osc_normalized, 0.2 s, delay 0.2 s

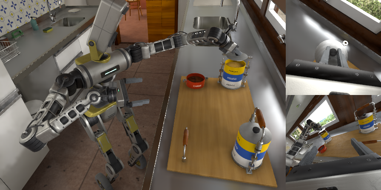R 389 -21 262, 46 88 -11, 83 -47 -30, 110. L 493 602 239, 35 69 -63, 89 -46 0, 23. Base. Camera 958 -491 791, -62 51 -60, 67 73 -7

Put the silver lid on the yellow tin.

[0.000, 0.000, 0.000, 0.000, 0.000, 0.000, -1.00, -0.004, 0.006, -0.003, 0.000, 0.000, 0.000, 1.00, 0.000, 0.000, 0.000]
